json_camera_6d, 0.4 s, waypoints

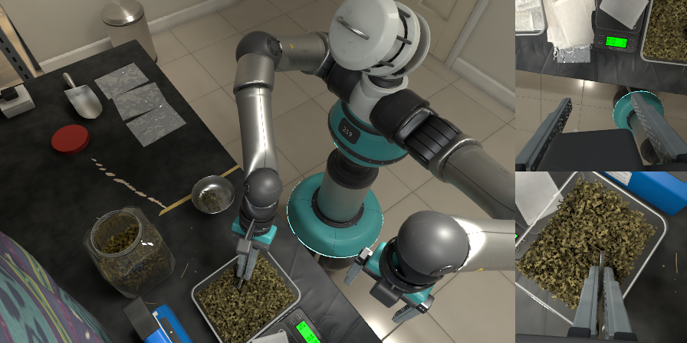R -28 217 765, -17 82 54, -92 -32 21, 6. L 190 205 580, 0 55 83, -76 -55 36, 80. Camera 822, 0 -55 -83
{"right": {"position": [-0.028, 0.217, 0.765], "rotation": [-0.349, 0.464, -0.814, -0.922, -0.325, 0.210], "gripper": 0.006}, "left": {"position": [0.190, 0.205, 0.580], "rotation": [-0.654, 0.628, -0.421, -0.756, -0.546, 0.360], "gripper": 0.080}}

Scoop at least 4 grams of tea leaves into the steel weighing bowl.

{"right": {"position": [-0.016, 0.211, 0.758], "rotation": [-0.323, 0.337, -0.885, -0.922, -0.322, 0.214], "gripper": 0.000}, "left": {"position": [0.190, 0.205, 0.580], "rotation": [-0.654, 0.628, -0.421, -0.756, -0.546, 0.360], "gripper": 0.080}}
